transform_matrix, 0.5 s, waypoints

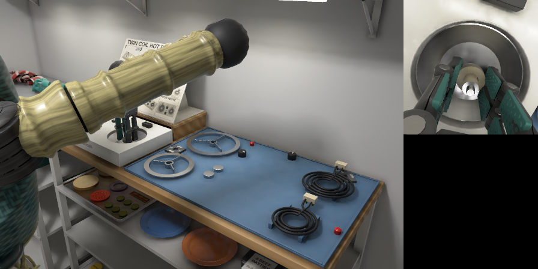R 583 65 918, 0 0 -100, 0 -100 0, 35. Base. Camera -146 -884 1444, 71 58 -41, 63 -77 0
matrix: 1.000 -0.001 0.001 0.583 -0.001 -1.000 -0.001 0.065 0.001 0.001 -1.000 0.918; gripper: 0.035
base: 0.000 0.000 0.000

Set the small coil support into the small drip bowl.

matrix: 1.000 -0.002 0.000 0.583 -0.002 -1.000 -0.002 0.066 0.000 0.002 -1.000 0.920; gripper: 0.046
